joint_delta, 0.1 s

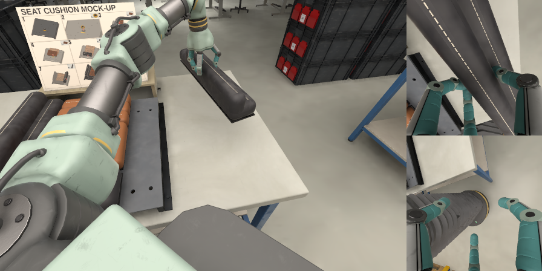R joints 92 66 -69 116 -96 106 -69, 402 -242 216, 0 47 -88, 0 -88 -47, 100, tips 0 -58 147, 50 29 147, -50 29 147. L joints 99 38 -81 41 -134 121 -69, 646 414 188, 11 -7 -99, 85 -52 13, 40, tips 0 44 147, 6 -19 139, -6 -19 140. Torso joints 262. Base. Head 34 46. Camera 93 45 519, 57 39 -72, 56 -83 0

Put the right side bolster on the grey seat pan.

R500500500500500500500501t500500500i500500500m499500500 L520493489484500515483485t500469491i500516496m501516496 B500500500 E499500
